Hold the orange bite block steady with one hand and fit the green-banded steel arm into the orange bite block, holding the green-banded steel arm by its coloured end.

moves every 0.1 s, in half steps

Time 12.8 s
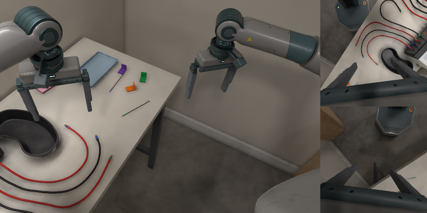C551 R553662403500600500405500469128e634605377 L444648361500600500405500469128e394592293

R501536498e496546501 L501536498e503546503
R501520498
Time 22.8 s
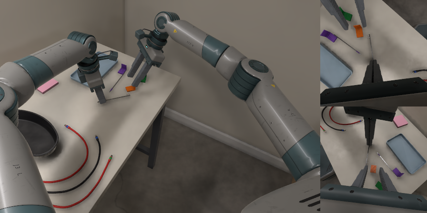C551 R487680431458589483461500592044e575622380 L461689410516599506538499407002e424607326

L503506497501500496516
hold
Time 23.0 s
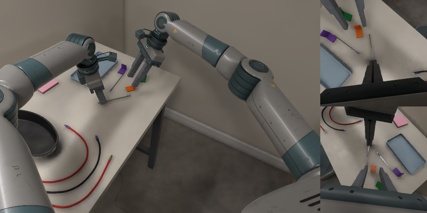C551 R487680431458589483461500592044e575622380 L461690410517598506538499407003e423608326

hold
L501498498
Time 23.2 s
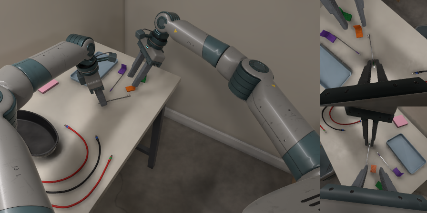C551 R487680431458589483461500592044e575622380 L461690410517598506538499407018e423608326

L501498498499500502500
L503498499497500508500
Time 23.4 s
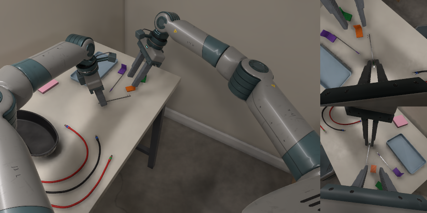C551 R487680431458589483461500592044e575622380 L461690410517598506538499407018e423608326

L503498499495500513500
L503496499493500521500e549480530
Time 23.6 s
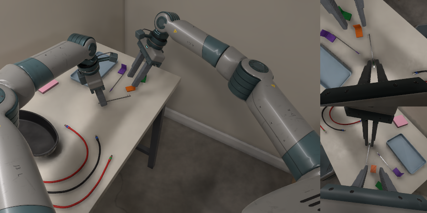C551 R487680431458589483461500592044e575622380 L461690410515599505538499407018e424607327

L503496499491498526500
L503496499491498524500
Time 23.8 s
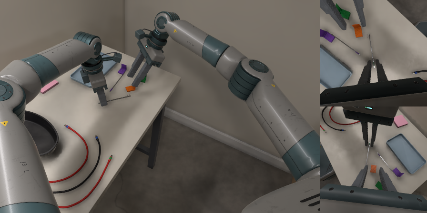C551 R487680431458589483461500592044e575622380 L461690410509600503538499408018e428605329

L501496498493500519500
L501496498
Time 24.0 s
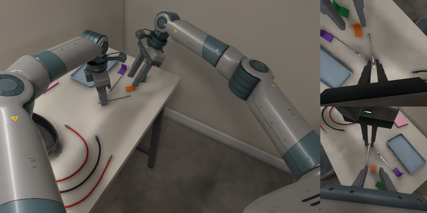C551 R487680431458589483461500592044e575622380 L462690410502600501539500408018e432604331

L499498497498500506500
hold
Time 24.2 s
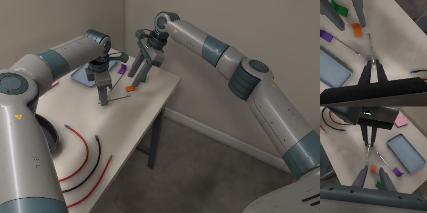C551 R487680431458589483461500592044e575622380 L461690410500600500538500408018e433603332

hold
hold
